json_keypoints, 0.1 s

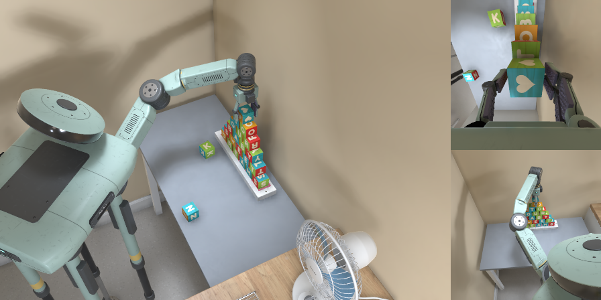R 695 -354 311, 1 0 -100, 76 -65 1, 68. Camera -559 -819 1620, 60 27 -75, 39 -92 -1
{"arm": {"points": [694.0, -354.3, 431.1, 661.6, -325.6, 310.8, 728.4, -382.8, 311.3]}}

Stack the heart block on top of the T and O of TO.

{"arm": {"points": [694.0, -354.3, 435.1, 661.5, -325.6, 314.8, 728.4, -382.8, 315.3]}}
